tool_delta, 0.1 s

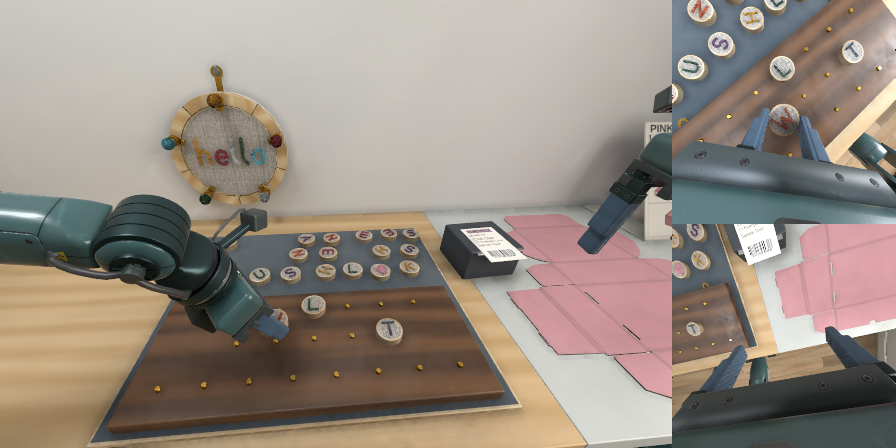R 358 183 260, 0 99 14, 100 -1 7, 110. L -95 325 259, 35 89 29, 65 -1 -76, 40. Base. Camera 412, 0 53 85, 100 0 0

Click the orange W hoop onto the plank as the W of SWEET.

L492499513500500500489 B500500500
